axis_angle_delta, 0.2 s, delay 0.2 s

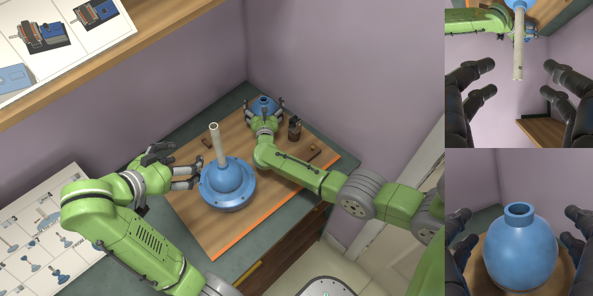R 697 -291 931, 73 -66 -17, -67 -74 0, 108, tips 19 -62 147, 18 62 147, -18 62 147, -18 -62 147. L 523 117 1206, 24 -78 -58, 95 30 0, 56, tips 18 36 146, 18 -36 146, -18 -36 146, -18 36 146. Base. Camera 130 231 1786, 50 -28 -82, -63 -77 -12

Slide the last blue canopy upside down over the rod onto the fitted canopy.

right position: 0.0 0.0 0.0; gripper: 9.5; thumb: 0.0 0.6 0.0; index: 0.0 -0.7 0.0; middle: 0.0 -0.9 0.0; ring: 0.0 0.9 0.0
left position: 0.0 0.0 0.0; gripper: 5.6; thumb: 0.0 0.0 0.0; index: 0.0 0.0 0.0; middle: 0.0 0.0 0.0; ring: 0.0 0.0 0.0
base: 0.0 0.0 0.0
